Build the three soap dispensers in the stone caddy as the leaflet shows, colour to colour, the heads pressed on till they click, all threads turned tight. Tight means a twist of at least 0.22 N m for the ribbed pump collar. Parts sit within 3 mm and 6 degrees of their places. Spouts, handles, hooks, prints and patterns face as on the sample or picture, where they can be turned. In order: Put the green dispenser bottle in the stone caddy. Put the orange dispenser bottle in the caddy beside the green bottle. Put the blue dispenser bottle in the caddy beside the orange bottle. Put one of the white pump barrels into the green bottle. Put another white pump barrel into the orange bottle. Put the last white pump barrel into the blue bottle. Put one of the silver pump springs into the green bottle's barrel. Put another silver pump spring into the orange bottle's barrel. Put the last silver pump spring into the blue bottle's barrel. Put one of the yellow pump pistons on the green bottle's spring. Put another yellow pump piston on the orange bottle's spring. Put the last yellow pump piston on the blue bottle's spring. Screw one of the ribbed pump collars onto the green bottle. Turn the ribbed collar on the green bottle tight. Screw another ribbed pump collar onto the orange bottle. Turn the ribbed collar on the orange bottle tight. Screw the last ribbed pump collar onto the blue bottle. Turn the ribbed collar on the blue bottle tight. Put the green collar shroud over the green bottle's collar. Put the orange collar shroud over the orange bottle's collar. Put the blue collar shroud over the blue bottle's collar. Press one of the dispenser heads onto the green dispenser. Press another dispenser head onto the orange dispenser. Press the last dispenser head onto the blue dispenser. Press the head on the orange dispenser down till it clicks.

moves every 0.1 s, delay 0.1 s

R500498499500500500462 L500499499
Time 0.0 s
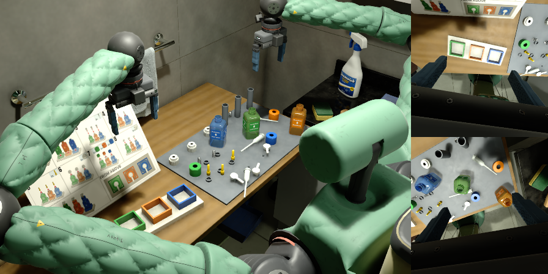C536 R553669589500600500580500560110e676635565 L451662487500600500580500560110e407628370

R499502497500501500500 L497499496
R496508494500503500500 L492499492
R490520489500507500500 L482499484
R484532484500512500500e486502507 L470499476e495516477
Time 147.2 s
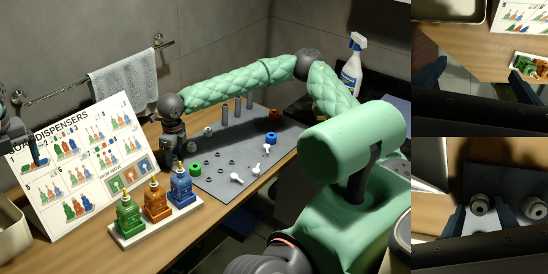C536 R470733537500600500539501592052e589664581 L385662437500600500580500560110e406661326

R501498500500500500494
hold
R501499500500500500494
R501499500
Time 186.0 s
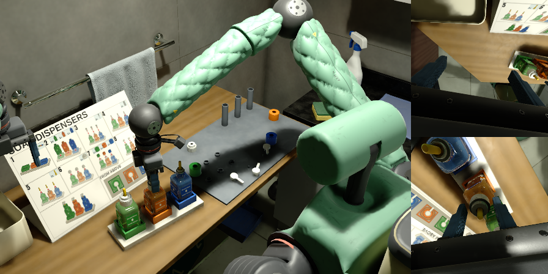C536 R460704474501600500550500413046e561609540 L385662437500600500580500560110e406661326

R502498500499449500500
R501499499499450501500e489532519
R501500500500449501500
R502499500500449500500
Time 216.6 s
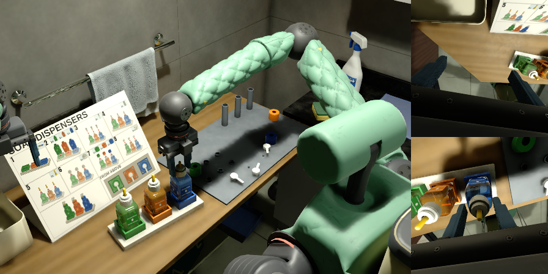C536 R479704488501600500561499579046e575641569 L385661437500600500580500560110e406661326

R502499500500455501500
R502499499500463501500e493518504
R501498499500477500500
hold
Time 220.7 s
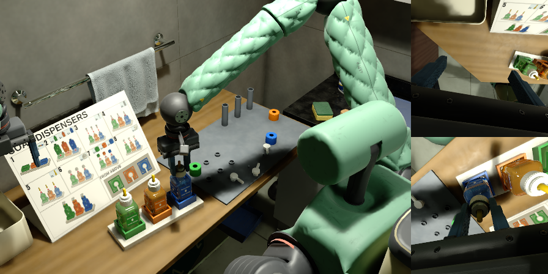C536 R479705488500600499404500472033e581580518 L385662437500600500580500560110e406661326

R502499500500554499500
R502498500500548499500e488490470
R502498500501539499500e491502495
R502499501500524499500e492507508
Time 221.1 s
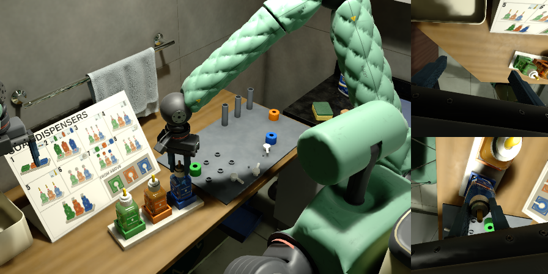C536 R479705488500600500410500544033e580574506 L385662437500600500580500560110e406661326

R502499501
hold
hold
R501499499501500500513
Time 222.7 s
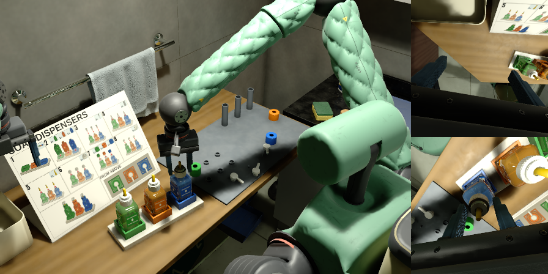C536 R479705488501600500410501457046e582591535 L385662438500600500580500560110e406661326

R501499500499448500500
R501500500499446501500e492536532
R501499500499445501500
R501498499500447500500
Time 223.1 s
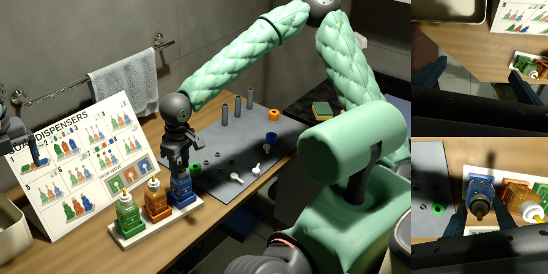C536 R479705488501600499467500405046e581605549 L385662438500600500580500560110e406661326

R501499500500447500500e491534524
R501499499499447500500
R502499499499446500500e492533520
R502499500499447501500
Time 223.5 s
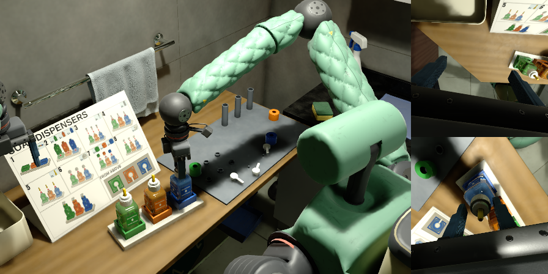C536 R479705488501600500553499415046e579619558 L385662437500600500580500561110e406661326

R502499500499446501500e491531516
R501499500500447500500
R501499499500446500500e490529512
R501499499499446500500
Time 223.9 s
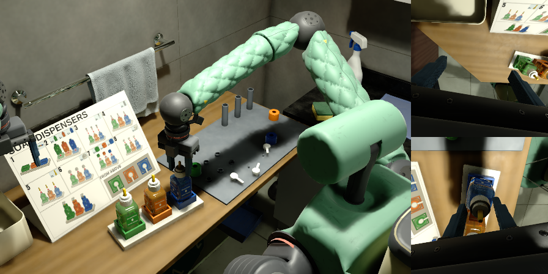C536 R479705488501600500595499469046e577630565 L385661437500600500580500560110e406661326

R501498500499446500500e492529511
R502499500499446500500
R502499500500446501500e491526508
R501499500500447501500
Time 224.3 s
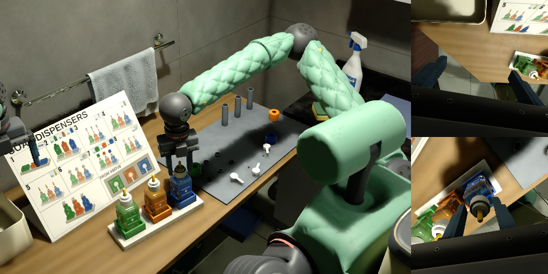C536 R479705488501600499588499547046e575641569 L385662437500600500580500560110e406661326

R501498499499446500500e491525506
R501499500499448500500
R501499500500453500500
R502499500500460500500e492519503
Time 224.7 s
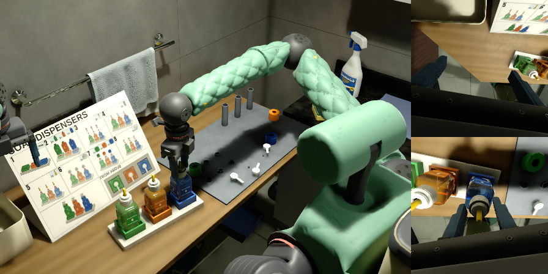C536 R479705488501600499529500596046e573651572 L385662437500600500580500561110e406661326

R502499499500476500500
hold
hold
hold
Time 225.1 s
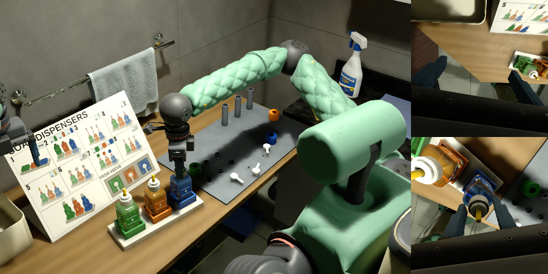C536 R479705488501600500500500600046e572653572 L385662437500600500580500560110e406661326

R501498500500500500494
hold
hold
R502499500500500500494
hold
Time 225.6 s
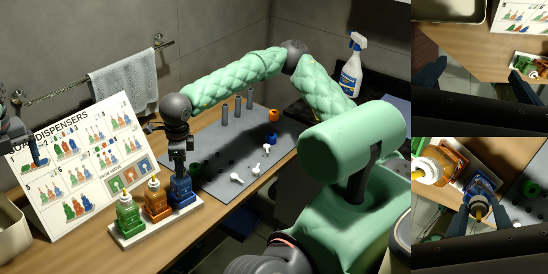C536 R479705488501600500500500600035e572653572 L385662437500600500580500560110e406661326

R501499500500500501494
hold
R501499500500500500494
R501499500500506500500
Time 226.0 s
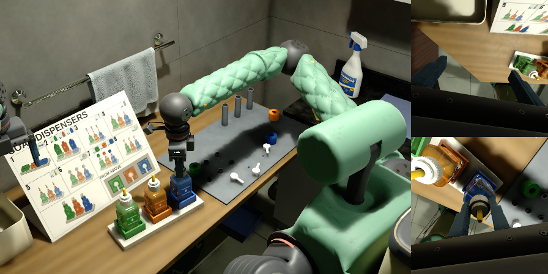C536 R479705488501600500500500600033e573653572 L385662437500600500580500560110e406661326

R502499499500519500500
R502499499500533500500e500488496
R501499500500544500500
R501499500501551500500
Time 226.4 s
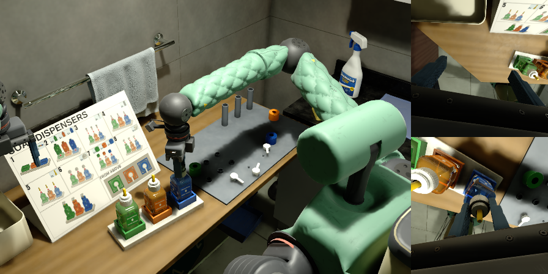C536 R479705488501600499542500591033e574648571 L385662437500600500580500560110e406661326

R501499500501553500500e501481493
R501498500501553500500
R502498500501555500500e502478492
R502499500501554500500
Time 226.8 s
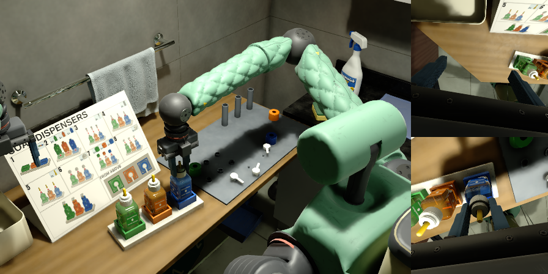C536 R479705488502600499590499543033e576638568 L385662437500600500580500561110e406661326

R502498500501554501500e502477489
R501498500501554500500
R501498500501554500500e500475486
R501499500501553500500
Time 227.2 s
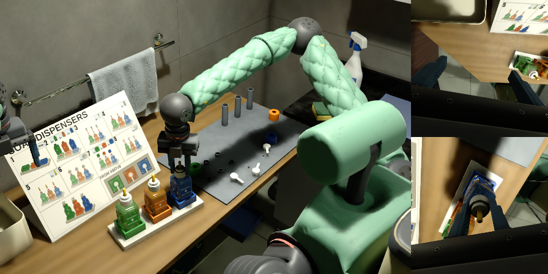C536 R479705488501600499593499464033e578627563 L385662437500600500580500561110e406661326

R501498500501553500500e499475485
R501498500501554500500
R502498500501553500500e499474481
R502499500501553500500
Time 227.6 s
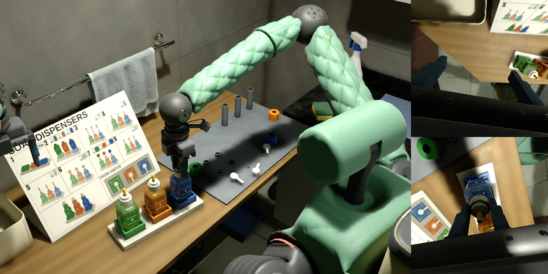C536 R479705488501600499540498408033e580615556 L385662437500600500580500560110e406661326

R502498500501553500500e497473478
R501498500501554500500
R501498500501555500500e496471472
R501499500501554500500
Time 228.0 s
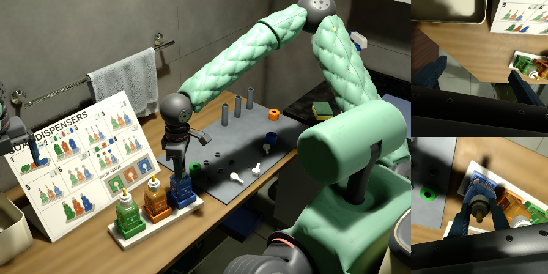C536 R479705488501600499464500407034e581602546 L385661437500600500580500560110e406661326

R501498500501555500500e495472468
R502498500500556499500
R502498500500554500500e493472463
R501498501501554500500
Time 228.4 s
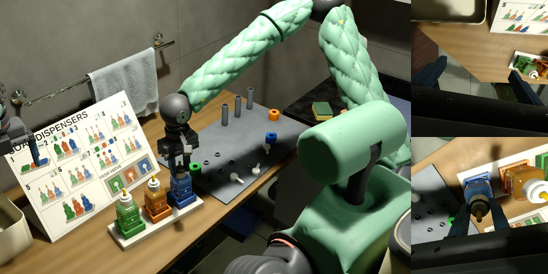C536 R479705488501600499405500469034e581589532 L385662437500600500580500561110e406661326

R501498500501555499500
R502498500501552499500
R501498500501545500500
R502498500501533500500
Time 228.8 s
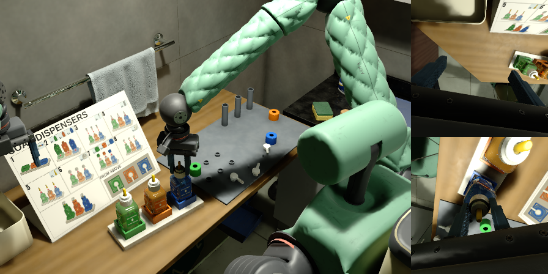C536 R479705488501600500409501542034e580578514 L385662437500600500580500560110e406661326

R501498500500517500500
hold
hold
hold
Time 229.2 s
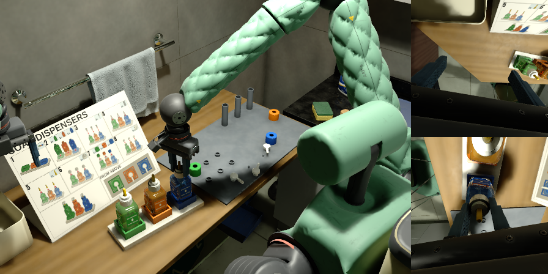C536 R479705488501600499416501554034e580576511 L385662437500600500580500560110e406661326

R501499500500501500526
hold
hold
hold
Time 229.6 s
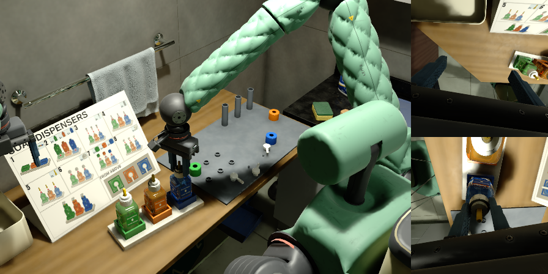C536 R479705488501600499416501554048e580576511 L385662437500600500580500560110e406661326

hold
hold
R502496500
R502490500
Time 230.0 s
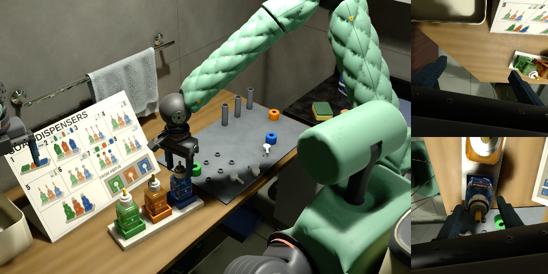C536 R479705488501600499416501555059e580576510 L385662437500600500580500560110e406661326

R503486503500494500500
R505485511500480500500
R507491519500468500500
R508500525500459501500
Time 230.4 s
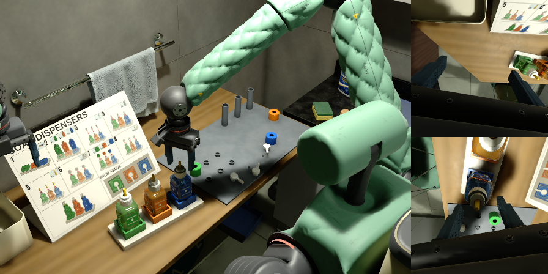C536 R480700493501600500405501532059e585579519 L385661437500600500580500560110e406661326

R509507526500454501500
R509510526500454500500
R509510526500454500500e505536545
R508509525500454501500e507536542
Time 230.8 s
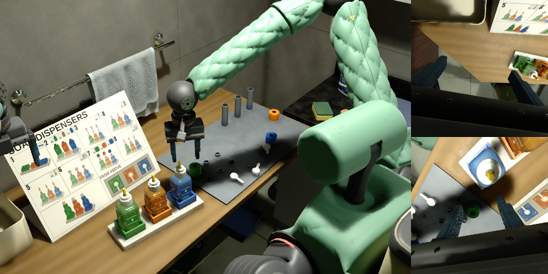C536 R483704504501600500407501464059e591593541 L385662438500600500580500561110e406661326

R509509525500453501500e508538540
R509510526500453500500e508539538
R509513526500454500500e507539535
R508518526500455501500e505539532
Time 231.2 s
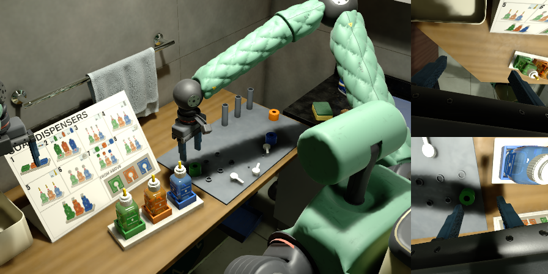C536 R487709516501600500452500412059e597608557 L385661437500600500580500560110e406661326

R507524522500461501500
R506529515500473500500
R504527507501485500500
R502519503
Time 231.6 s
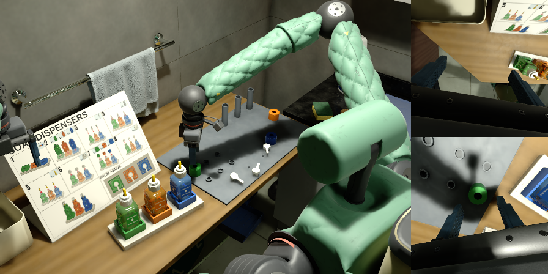C536 R489721523500600500493500400059e599620566 L385662438500600500580500561110e406661326

R501511500
hold
hold
hold
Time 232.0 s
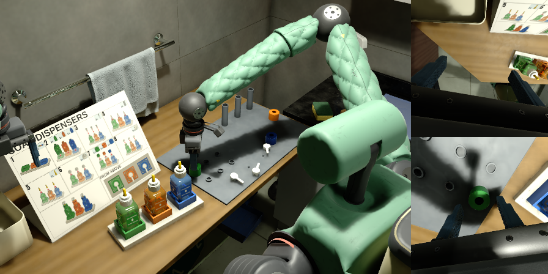C536 R489724523500600500494500400059e598621566 L385662437500600500580500560110e406661326

hold
R502505500499500500500
R503511500
R502514500
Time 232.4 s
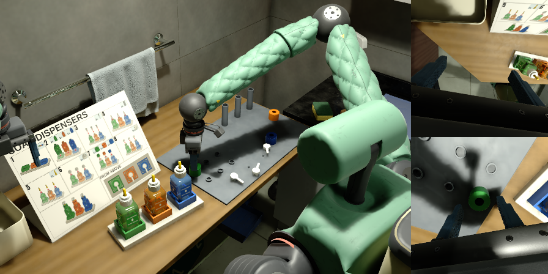C536 R489727523500600500494500400059e597623567 L385662437500600500580500560110e406661326

R501514500e489507501
R501512500
R502508499
R502504499
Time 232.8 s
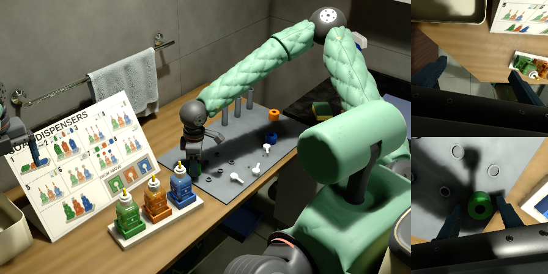C536 R489732523500600500494500400059e596625567 L385662437500600500580500560110e406661326

hold
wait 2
R501498500500500500493
hold
hold
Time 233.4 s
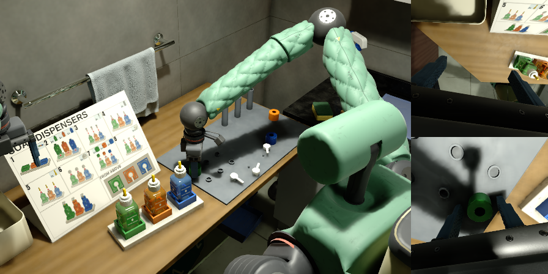C536 R489733523500600500494500400056e595625568 L385662437500600500580500560110e406661326

R501499499500499500493
hold
R501499500500500501493
hold
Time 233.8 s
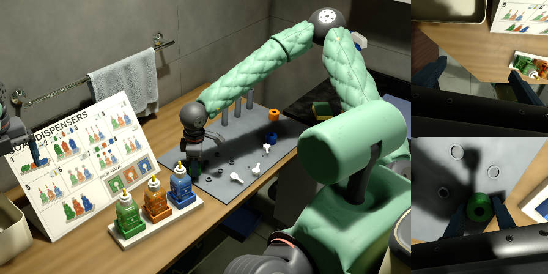C536 R489733523500600500494500400040e595625568 L385662437500600500580500560110e406661326

R502499500500500500493
hold
hold
R501495500
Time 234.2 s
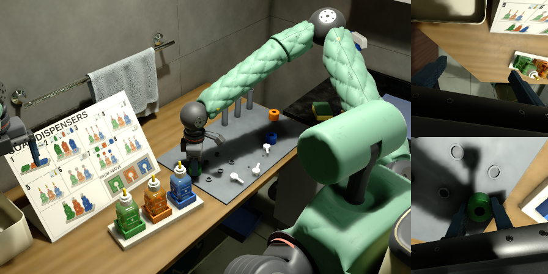C536 R489733523500600499494500400040e595625568 L385662437500600500580500560110e406661326

R501489500
R501478500
R501466499
R499455497500498500500e505485492
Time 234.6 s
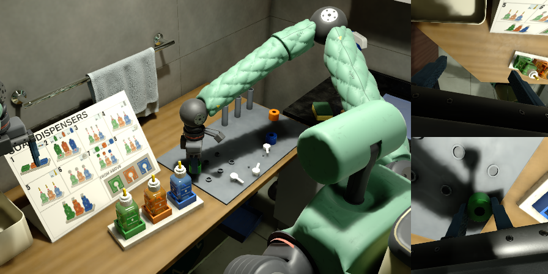C536 R489727523500600500494500400040e598622567 L385662437500600500580500560110e406661326

R496447493500494500500e503483490
R491444486500487500500e496486490
R486448478500481500500e486491491
R480455470500474500500e475495491
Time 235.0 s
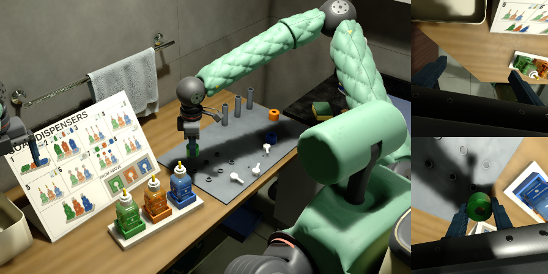C536 R486705518500600500508500400040e599614562 L385661437500600500580500561110e406661326

R475463463500467500500e465500490
R471473459500462500500e456506490
R468481454500459500500e450511490
R467486452500457501500e446514488
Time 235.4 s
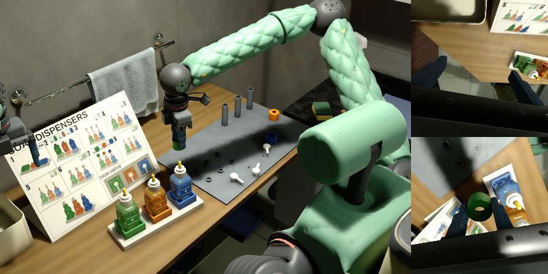C536 R474690502501600500555500417040e583615557 L385662437500600500580500561110e406661326

R468490453500457501500e446517487
R467491452500456500500e444518484
R467492452500456500500e444519480
R468492453500458500500e447519478
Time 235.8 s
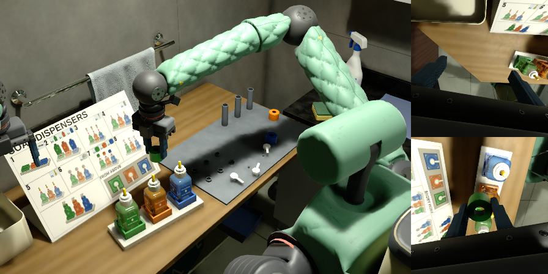C536 R459686482501600501594500467040e562620550 L385662437500600500580500560110e406661326

R469493454499459501500e449520477
R473496460500464501500
R479502468500471500500
R486506478500480500500
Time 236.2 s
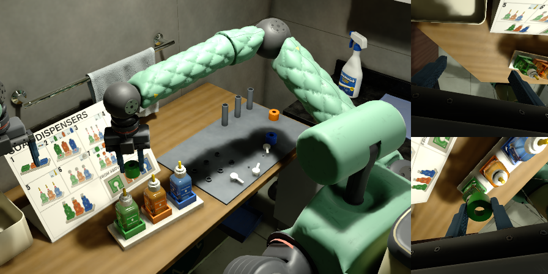C536 R446685464500600501597500523040e544626541 L385662437500600500580500560110e406661326

R494508490500490501500
R500505497
R502502499
R502500499500500500500
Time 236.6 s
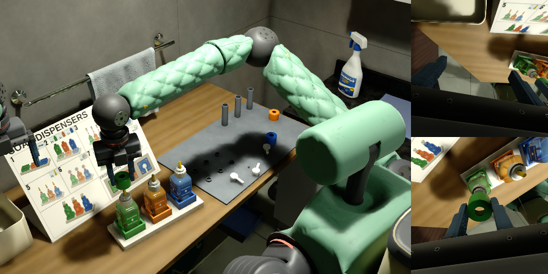C536 R443688460500600501593500536040e541629540 L385662438500600500580500560110e406661326

R501499500
hold
R501501500
R501505500
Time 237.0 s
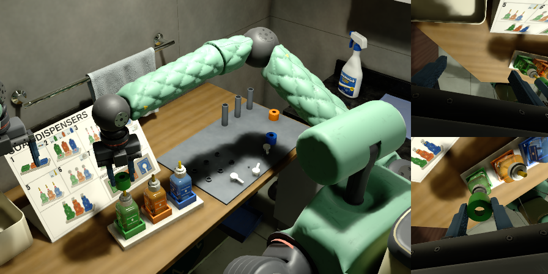C536 R443688460500600501593500536040e541629540 L385662437500600500580500561110e406661326

R501511501
R501516501
R501517500500504500500
R501515500500511500500
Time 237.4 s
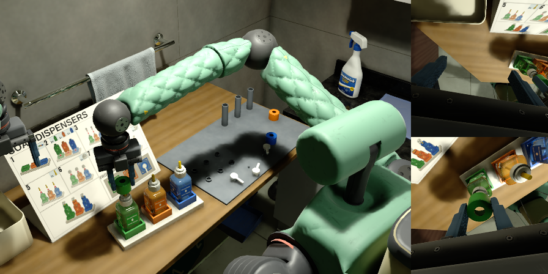C536 R442694460500600501594500535040e539632541 L385662437500600500580500560110e406661326

R502511499500517500500e496500496
R502507499500519500500e497497495
R502503500500518500500e497498495
R502502500500518501500
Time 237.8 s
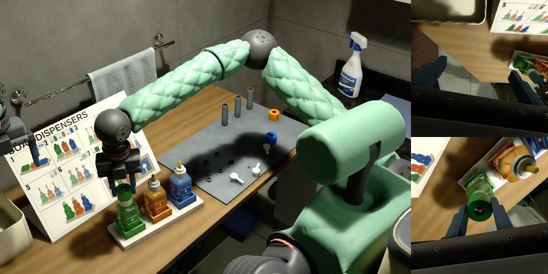C536 R442699460500600500599500511040e540630540 L385662437500600500580500560110e406661326

R501502500500519501500
R501502500500519500500
R501501500500515500500
hold
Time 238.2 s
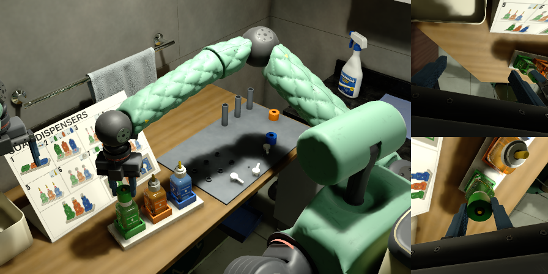C536 R443700460500600500599500484040e540627538 L385661437500600500580500560110e406661326

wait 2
R501499500
R501497500
R501497501
R501498501500501501500
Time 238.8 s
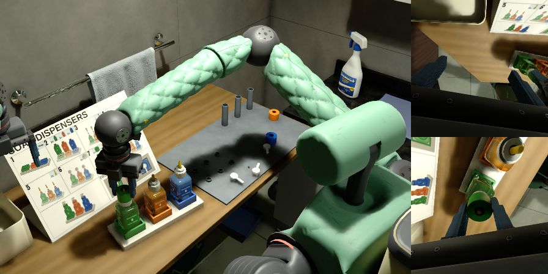C536 R442700460500600500598500481040e541627538 L385662437500600500580500561110e406661326

R501499501500506500500
R501500500500511500500
R501501500500513500500
R501501500500513500500e496496494
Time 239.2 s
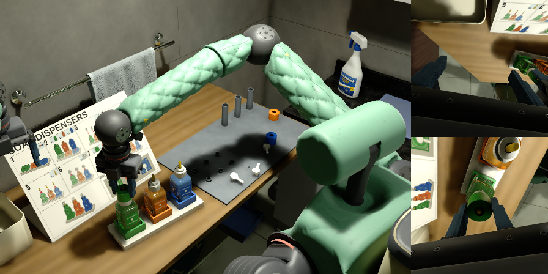C536 R442700460500600500595500468040e541626538 L385661437500600500580500560110e406661326

R501501500500513500500
R501501500500513501500
R501501500500508501500
hold
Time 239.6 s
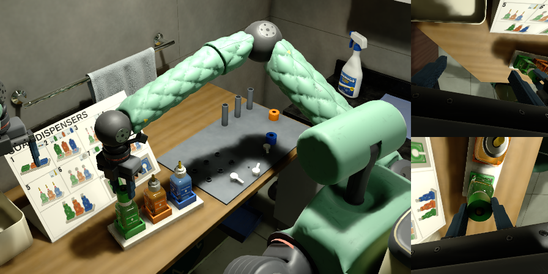C536 R442700460500600500588500453040e542622536 L385662437500600500580500561110e406661326

hold
R501499500
R501497500
R501497501
R501498501500501500500
R501499501500506500500
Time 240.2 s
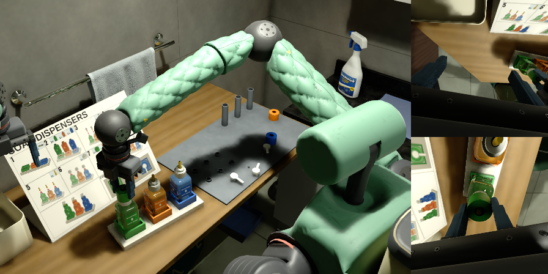C536 R442700460500600500588500453040e542622536 L385662437500600500580500561110e406661326

R501500500501511500500
R501501500501513501500
R501501500500514501500
R501501500500514500500
